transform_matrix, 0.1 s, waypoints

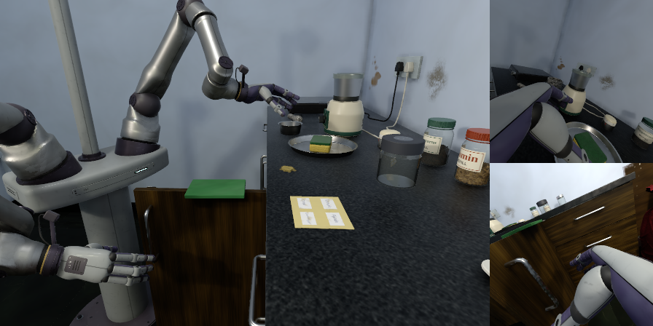R 392 -146 674, -12 84 -53, 99 15 2, 106, tips 16 -13 135, 28 115 137, 6 116 137, -18 116 134. L 533 402 985, 82 24 -52, 15 -97 -21, 106, tips 17 13 136, 28 -114 137, 5 -116 137, -18 -116 134. Camera 972 -436 1129, -56 75 -34, 81 59 -2
right matrix: -0.096 0.988 -0.121 0.392 0.520 0.153 0.840 -0.146 0.848 0.018 -0.529 0.674; gripper: 0.106; thumb: 0.016 -0.013 0.135; index: 0.028 0.115 0.137; middle: 0.006 0.116 0.137; ring: -0.018 0.116 0.134
left matrix: 0.551 0.149 0.821 0.533 -0.096 -0.966 0.240 0.402 0.829 -0.212 -0.518 0.985; gripper: 0.106; thumb: 0.017 0.013 0.136; index: 0.028 -0.114 0.137; middle: 0.005 -0.116 0.137; ring: -0.018 -0.116 0.134

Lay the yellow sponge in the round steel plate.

right matrix: -0.096 0.988 -0.120 0.392 0.521 0.153 0.840 -0.145 0.848 0.018 -0.529 0.674; gripper: 0.105; index: 0.029 0.115 0.138; middle: 0.005 0.115 0.138
left matrix: 0.554 0.150 0.819 0.523 -0.094 -0.966 0.241 0.399 0.827 -0.211 -0.521 0.988; gripper: 0.105; index: 0.029 -0.114 0.138; middle: 0.005 -0.117 0.138; ring: -0.018 -0.116 0.133
